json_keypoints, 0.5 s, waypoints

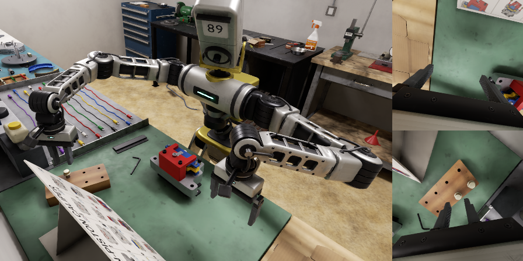R 565 -196 116, 0 0 -100, 67 -74 0, 32. L 350 310 147, 0 0 -100, -1 -100 0, 110. Base. Camera 747 505 664, -63 -54 -56, -67 74 6
{"right": {"points": [565.6, -195.5, 235.7, 547.7, -176.7, 115.7, 582.6, -214.9, 115.7]}, "left": {"points": [350.3, 309.2, 267.4, 349.2, 244.8, 147.1, 350.4, 374.7, 147.8]}, "base": [0.0, 0.0, 0.000]}

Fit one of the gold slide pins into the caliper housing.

{"right": {"points": [567.0, -195.9, 194.0, 549.3, -176.8, 74.0, 583.9, -215.3, 73.9]}, "left": {"points": [350.1, 309.3, 267.5, 349.0, 244.9, 147.2, 350.2, 374.9, 147.8]}, "base": [-0.2, 0.0, 0.000]}
